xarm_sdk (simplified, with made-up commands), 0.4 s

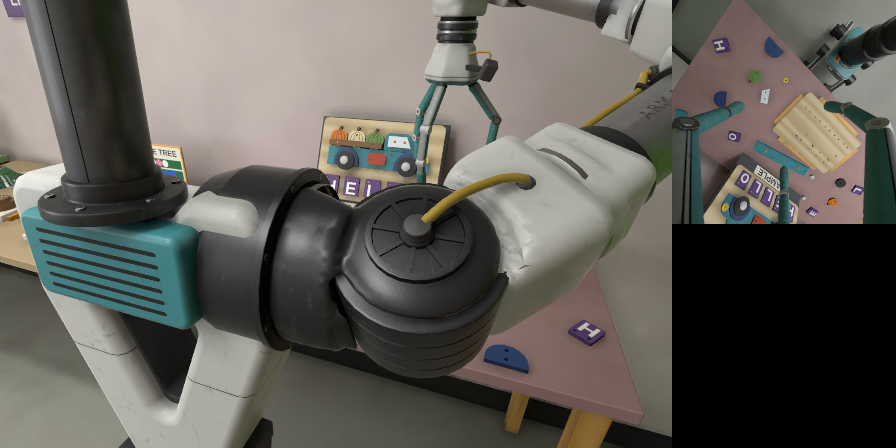R 511 -175 306, 0 0 -100, -21 98 0, 136, tips 0 -74 200, 64 37 200, -64 38 200. Base. Camera -178 -231 546, 83 31 -47, 34 -94 -1
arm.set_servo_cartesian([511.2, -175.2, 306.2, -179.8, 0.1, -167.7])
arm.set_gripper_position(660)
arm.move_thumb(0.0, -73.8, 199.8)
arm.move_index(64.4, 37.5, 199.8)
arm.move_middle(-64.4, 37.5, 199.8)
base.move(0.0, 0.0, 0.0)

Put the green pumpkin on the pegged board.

arm.set_servo_cartesian([515.1, -238.9, 205.5, -179.9, 0.0, -148.9])
arm.set_gripper_position(494)
arm.move_thumb(0.0, -55.4, 199.8)
arm.move_index(48.7, 28.5, 199.8)
arm.move_middle(-48.7, 28.5, 199.8)
